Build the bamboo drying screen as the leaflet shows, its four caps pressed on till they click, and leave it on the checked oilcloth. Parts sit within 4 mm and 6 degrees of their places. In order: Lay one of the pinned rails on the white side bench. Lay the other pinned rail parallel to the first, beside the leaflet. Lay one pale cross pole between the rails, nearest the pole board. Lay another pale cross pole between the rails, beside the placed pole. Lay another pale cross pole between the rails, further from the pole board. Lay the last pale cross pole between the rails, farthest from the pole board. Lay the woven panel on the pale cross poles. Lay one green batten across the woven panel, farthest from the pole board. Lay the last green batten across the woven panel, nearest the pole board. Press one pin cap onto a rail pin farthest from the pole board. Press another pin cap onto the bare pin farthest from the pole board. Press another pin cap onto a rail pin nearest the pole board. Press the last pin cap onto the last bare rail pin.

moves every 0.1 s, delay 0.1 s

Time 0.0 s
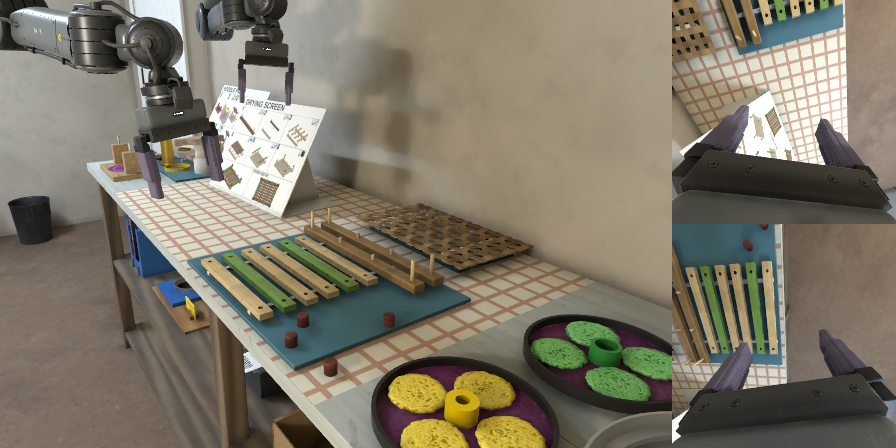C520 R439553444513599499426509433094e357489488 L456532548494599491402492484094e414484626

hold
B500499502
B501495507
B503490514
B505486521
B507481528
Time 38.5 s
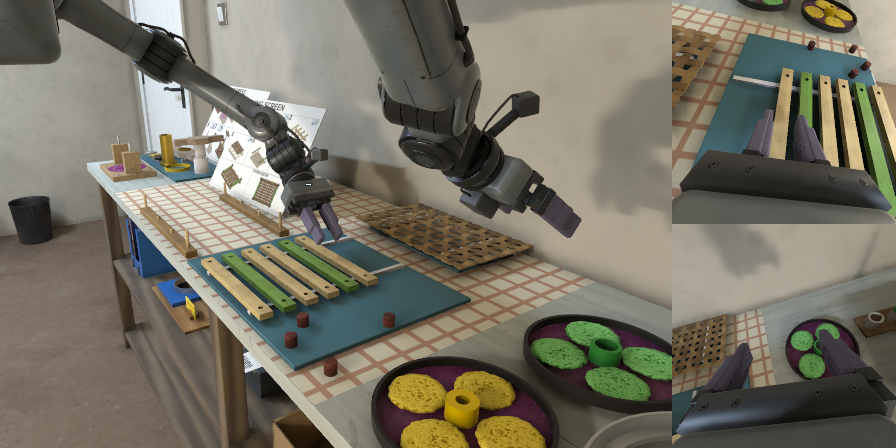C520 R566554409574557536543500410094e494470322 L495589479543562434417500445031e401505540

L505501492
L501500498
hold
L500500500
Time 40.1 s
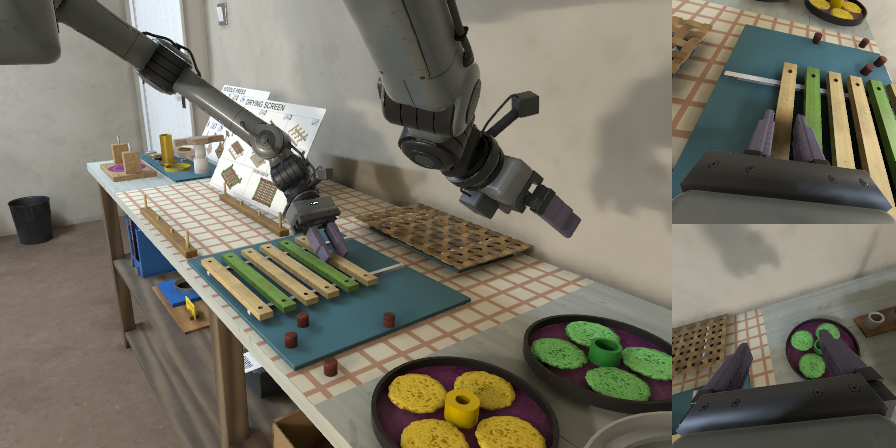C520 R566554409574557536544500410094e494470322 L497598476544561435417500444024e405510534

hold
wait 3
L499489501
L498480502500498500500
L493481507500492500500
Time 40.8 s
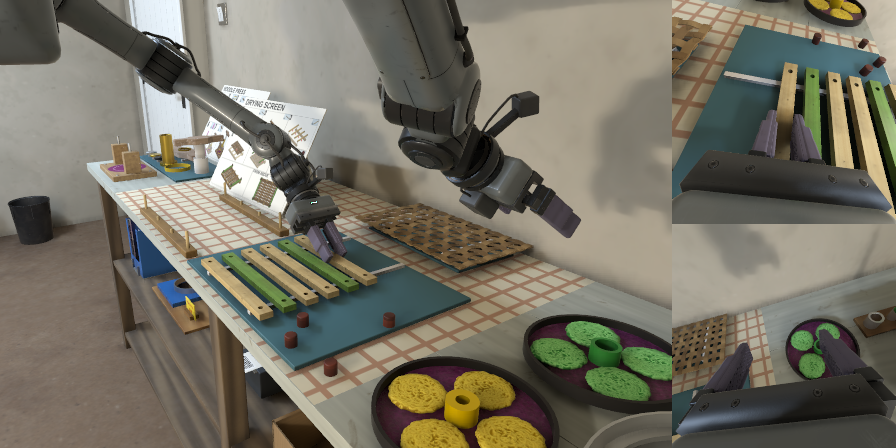C520 R566554409574557536544500410094e494470322 L497596476545561435417500444023e404510535

L486489510500487501500
L481493512500483500500
L481492514499482500500
L481493515499481500500
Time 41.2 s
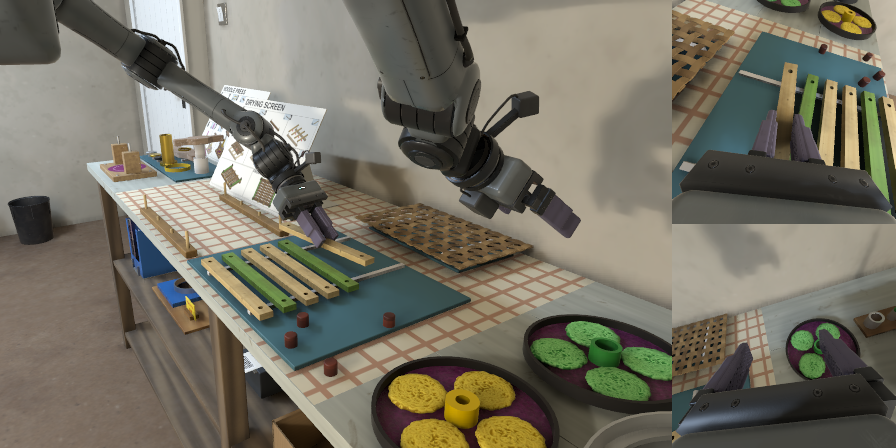C520 R566554409574557536544500410094e494470322 L492590480555562444428501430023e392509542

L481494515500481500500
L480494515500481500500
L480494515500481500500
L479495516500482500500
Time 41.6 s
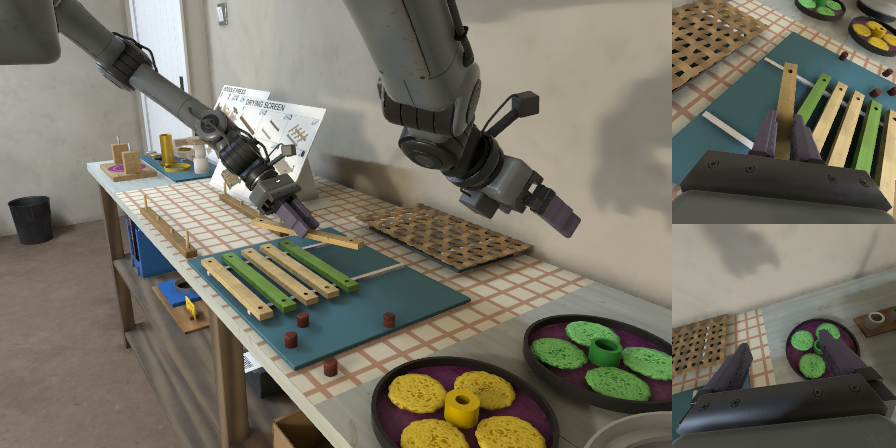C520 R566554409574557536544500410094e494470322 L484587487569562462451500413023e377510547

L479495516500482499500
L479495516500481499500
L479495515500481500500
L479496515500482500500
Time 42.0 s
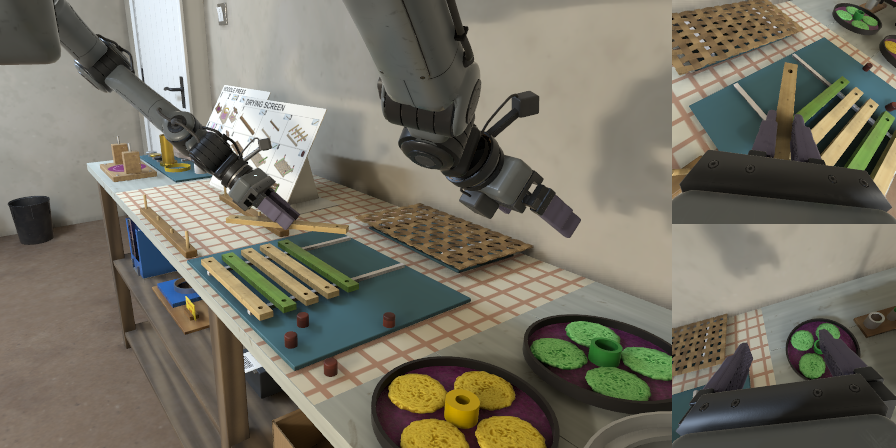C520 R566554409574557536544500410094e494470322 L474585494577561483478500402023e364510548

L479498516500482500500
L478499516500481500500
L477499515500481500500
L477500515500481500500
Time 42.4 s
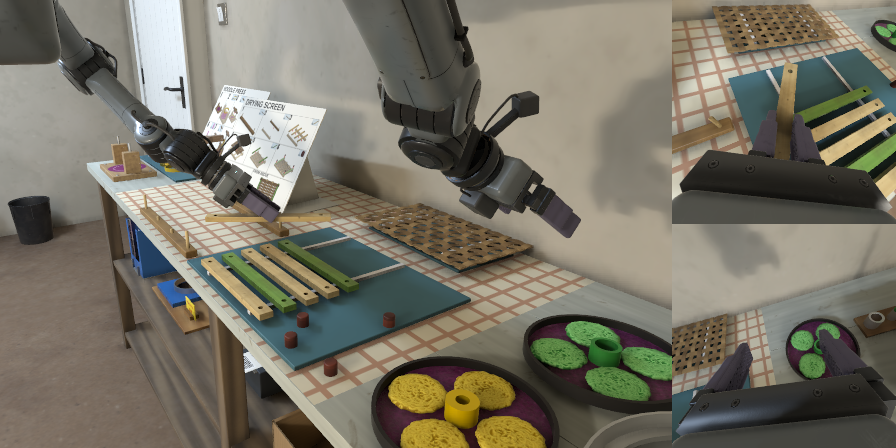C520 R566554409574557536544500410094e494470322 L465583501579562504506500400023e356512547

L478501516501481500500
L478502516501481500500
L478503515500482499500
L479503513500484499500e500513490
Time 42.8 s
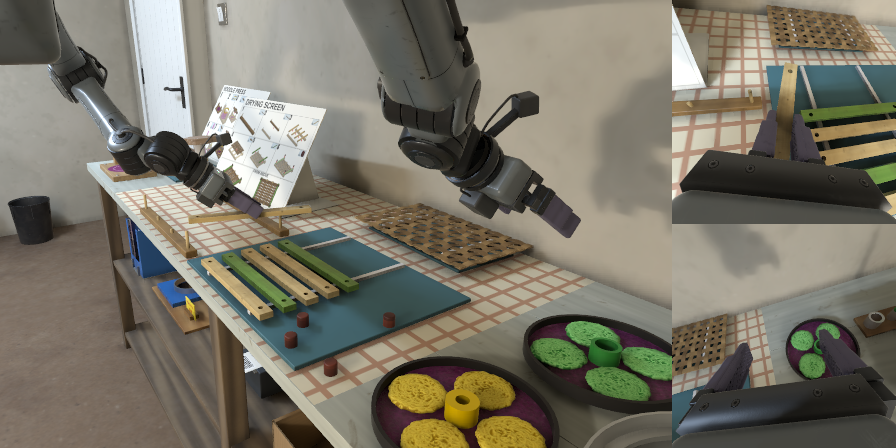C520 R566554409574557536544500410094e494470322 L455583508574562527534500406023e352516543

L482503512501486500500
L488502509501489500500
L492502506500492500500
L496501503
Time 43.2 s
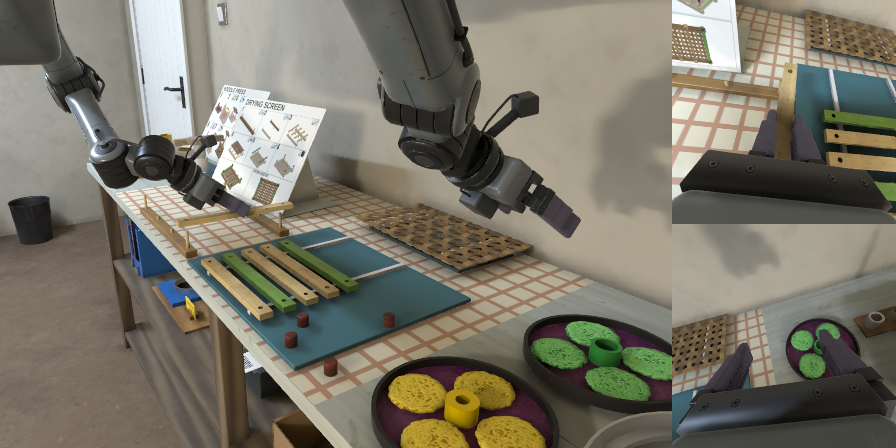C520 R566554409574557536544500410094e494470322 L446585513567562541553500415023e351521539

hold
hold
hold
hold
hold
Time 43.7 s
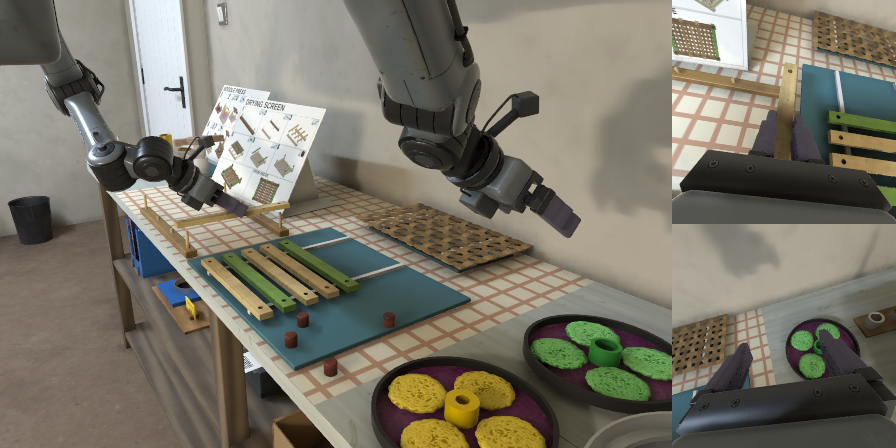C520 R566554409574557536544500410094e494470322 L445585513565562544556500417023e351522538

L500504501501499500500
L500508501
L500509500
L500508500
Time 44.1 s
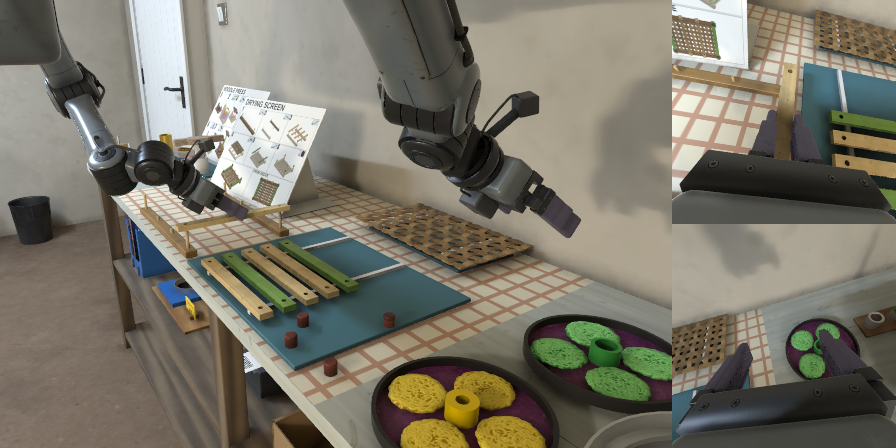C520 R566554409574557536544500410094e494470322 L445587513565561545556500417023e352524537

L500508500
L500507500
L500504500
hold
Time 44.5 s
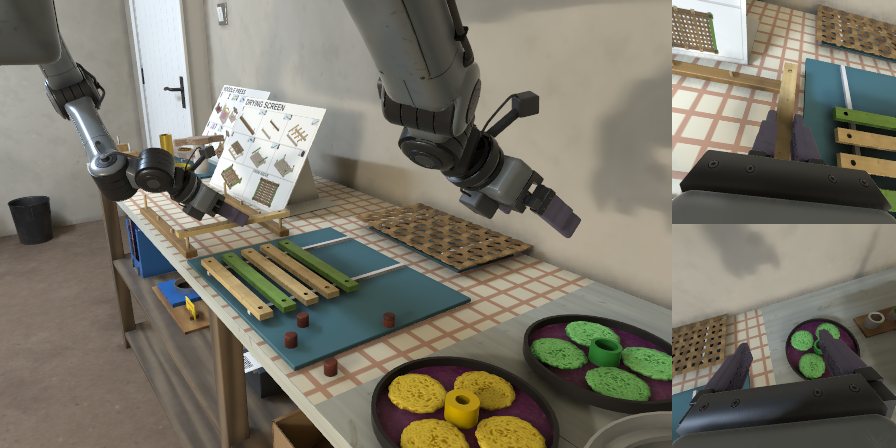C520 R566554409574557536544500410094e494470322 L445591514565561545556500417023e352524536

hold
L500508500
L500516500
L500516500
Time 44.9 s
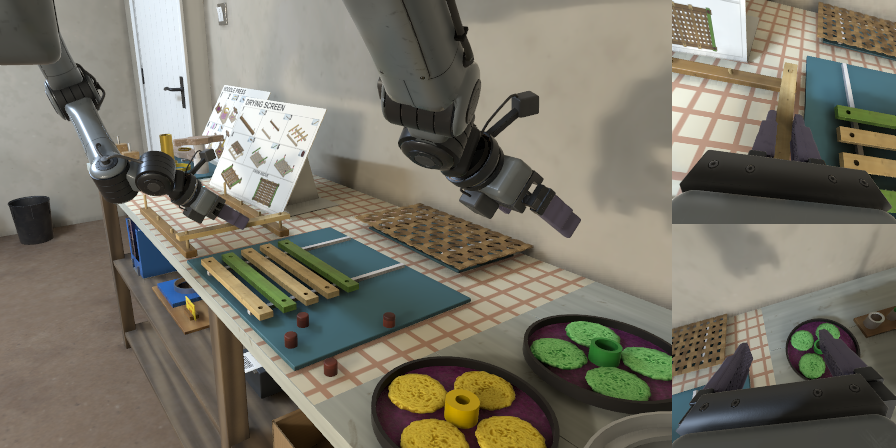C520 R566554409574557536544500410094e494470322 L445593514565561545556500417023e352525536

L500512500500500500510
L500507500500500500508
hold
hold
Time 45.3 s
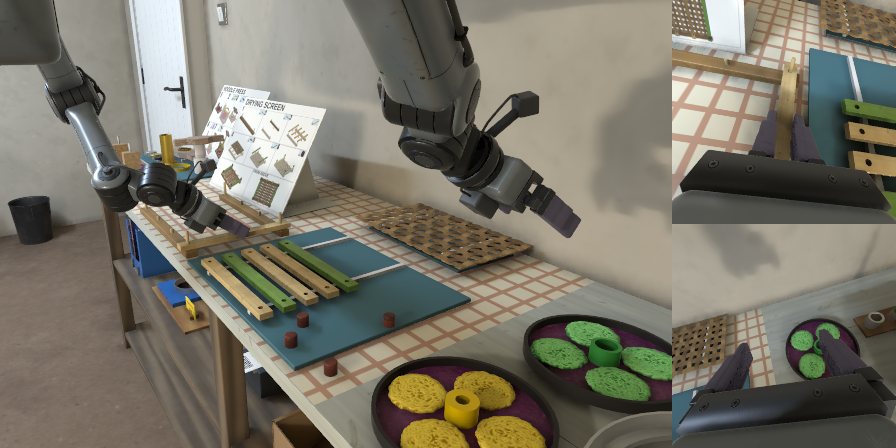C520 R566554409574557536544500410094e494470322 L445597514565561545556500417027e353526535

hold
hold
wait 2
L501489499
L502479498500502500500
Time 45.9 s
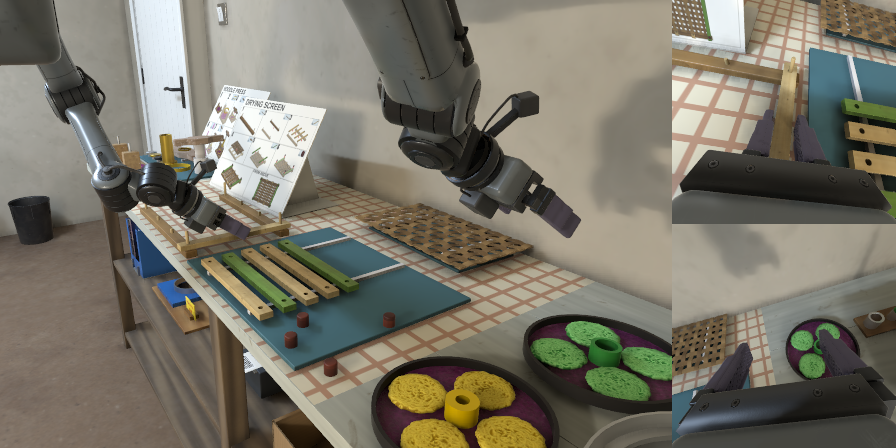C520 R566554409574557536544500410094e494470322 L445597513565561545556500417031e353526535

L507483493500508500500
L512493486500514500500
L515498482500517500500
L516499479500518500500
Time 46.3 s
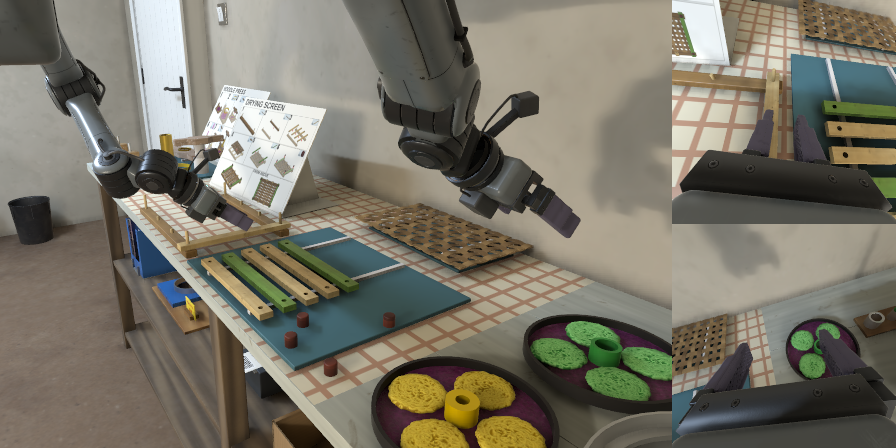C520 R566554409574557536544500410094e494470322 L449591509571561535544501410031e352523538

L517499479500519500500e506486512
L516499479499519500500
L516499480499519500500
L515500479500519500500
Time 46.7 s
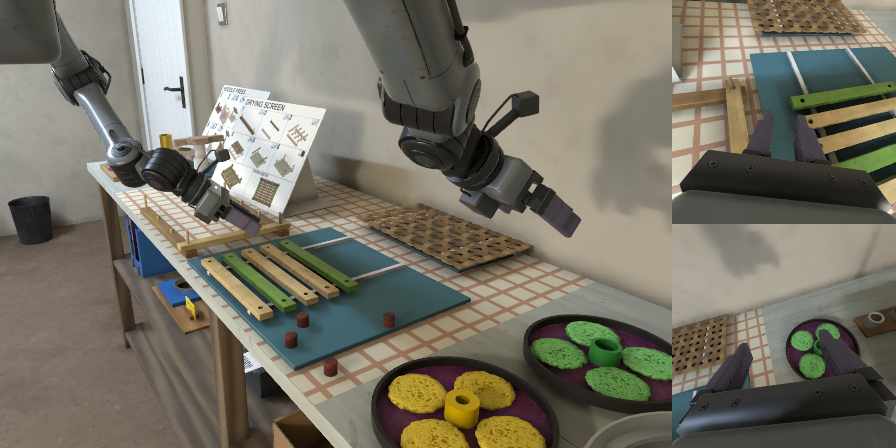C520 R566553409574557536544500410094e494470322 L456591500578561514517500401031e354517543

L515499479500519501500
L515499479499519501500
L515499480499519500500
L514499479500519500500
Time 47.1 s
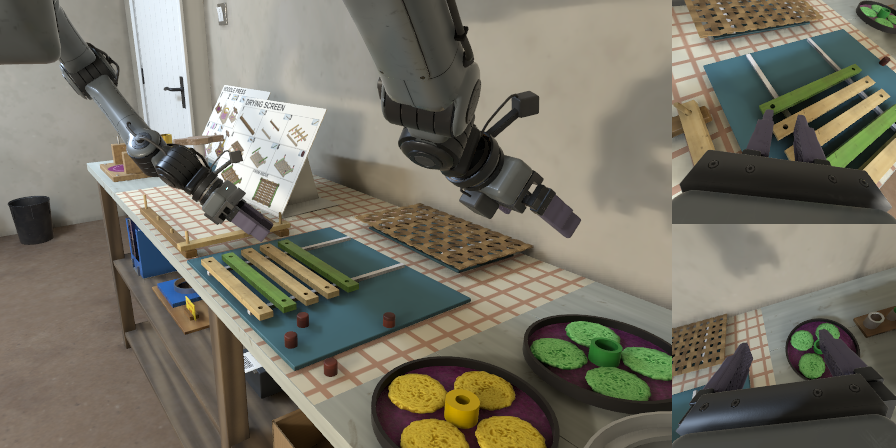C520 R566554409574557536544500410094e494470322 L463590491578562491489500401031e358514546

L514498479500519500500
L514499480500519500500
L514499480500519500500
L513499480500519501500
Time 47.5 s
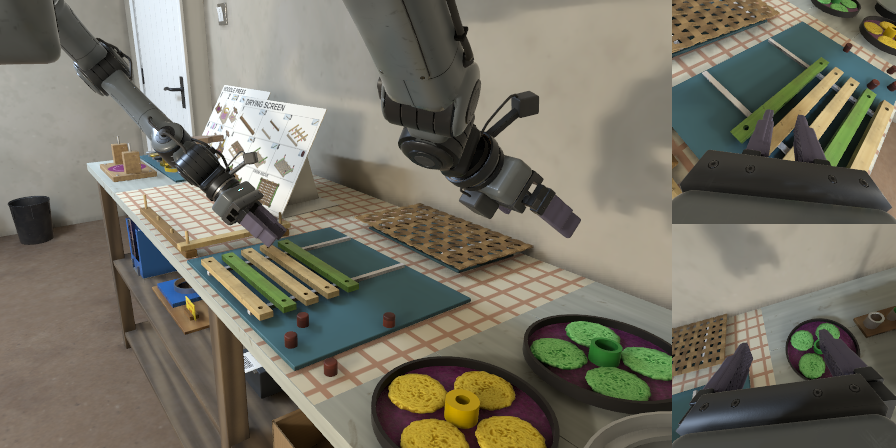C520 R566554409574557536544500410094e494470322 L469590482573562470461501408031e366512547

L513499479500519501500
L513499480500519500500
L512500480499519500500
L512500481500519501500
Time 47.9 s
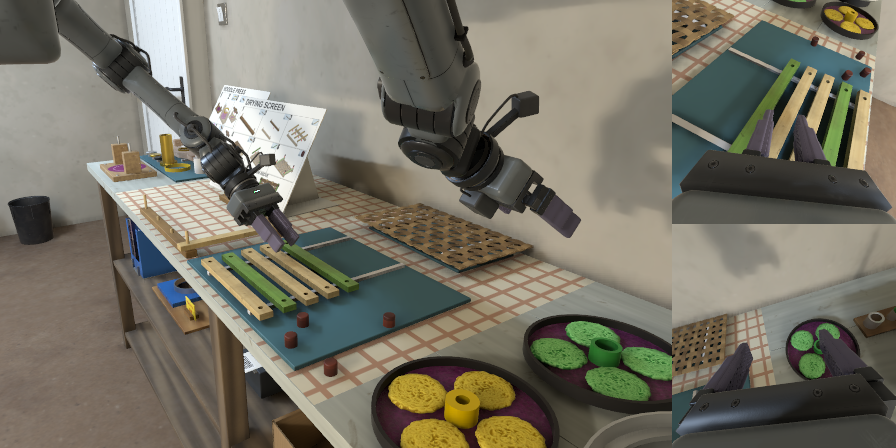C520 R566554409574557536543500410094e494470322 L475590473561562450436500423031e377510546

L511499483500517501500e532493494
L510499485500514500500
L507500489500510500500
L504500492500507500500
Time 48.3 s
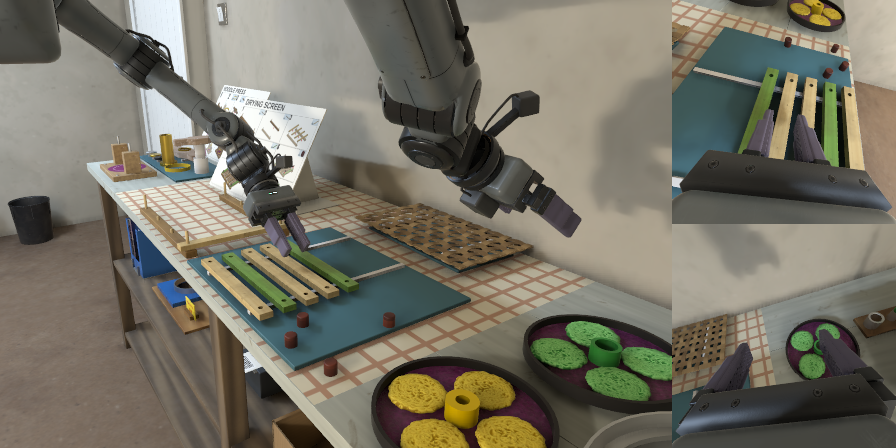C520 R566553409574557536544500410094e494470322 L480590466547562437420500440031e389508544

L501500496500504500500
hold
hold
L500509500
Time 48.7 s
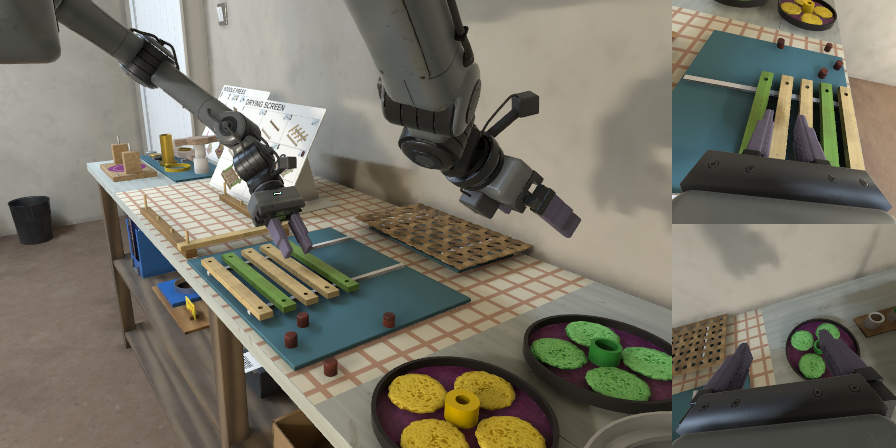C520 R566554409574557536544500410094e494470322 L480590464544562435417500444031e393508542

L501517500
L500519499
L500517500
L500510500
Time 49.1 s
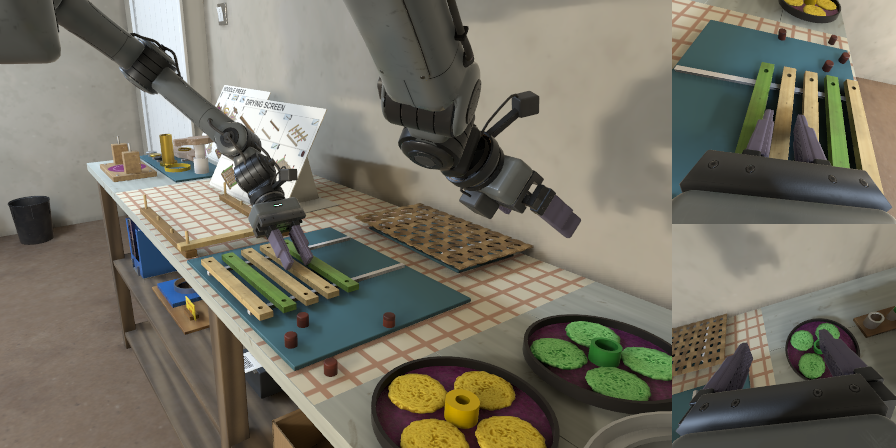C520 R566554409574557536544500410094e494470322 L480596464544562435417500444031e394510540

L500503500
hold
L500500501501500500469
hold
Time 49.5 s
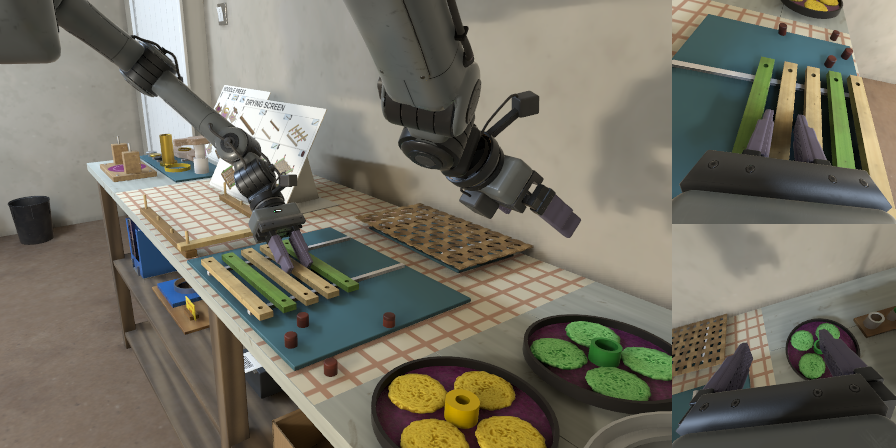C520 R566554409574557536544500410094e494470322 L480598464544562435417500444031e394512539

hold
hold
hold
hold
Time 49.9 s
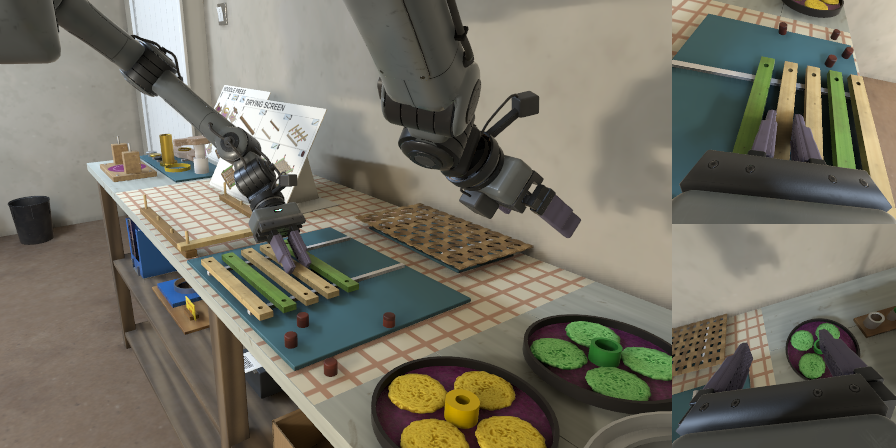C520 R566554409574557536544500410094e494470322 L480598464544563435417500444023e394512539

hold
hold
L500489501
L499478503500498500500
L495475510500493500500
